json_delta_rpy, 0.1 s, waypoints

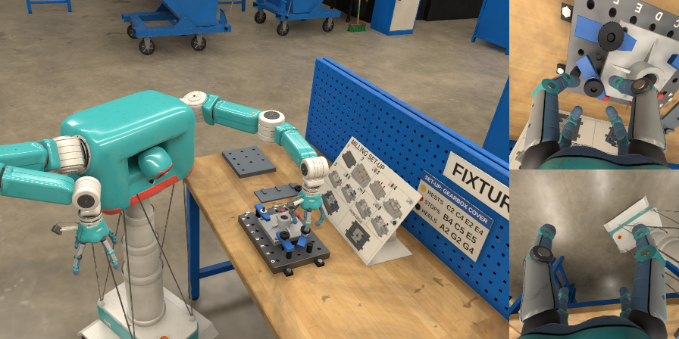R 289 -360 166, -1 0 -100, -17 98 0, 126, tips 0 -73 123, 72 0 123, 0 72 123, -72 0 123. L 616 225 128, 0 0 -100, -82 -57 -1, 58, tips 0 36 123, 35 0 123, 0 -36 123, -36 0 123. Base. Camera 1200 -866 1079, -51 68 -53, 77 63 6

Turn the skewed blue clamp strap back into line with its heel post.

{"right": {"position": {"x": -0.6, "y": 0.1, "z": 0.2}, "rotation": {"roll": 0.1, "pitch": -0.5, "yaw": -0.2}, "thumb": {"thumb_x": 0.0, "thumb_y": 0.1, "thumb_z": 0.0}, "index": {"index_x": -0.1, "index_y": 0.0, "index_z": 0.0}, "middle": {"middle_x": 0.0, "middle_y": -0.1, "middle_z": 0.0}, "ring": {"ring_x": 0.1, "ring_y": 0.0, "ring_z": 0.0}}, "left": {"position": {"x": -0.1, "y": 0.9, "z": 2.7}, "rotation": {"roll": -0.4, "pitch": 0.2, "yaw": 0.0}, "grip": 0.47, "thumb": {"thumb_x": 0.0, "thumb_y": 0.1, "thumb_z": 0.0}, "index": {"index_x": -0.1, "index_y": 0.0, "index_z": -0.1}, "middle": {"middle_x": 0.0, "middle_y": -0.4, "middle_z": -0.1}, "ring": {"ring_x": -0.1, "ring_y": 0.0, "ring_z": -0.1}}, "base": {"forward": 0.0, "left": 0.1, "turn_left": 0.0}}
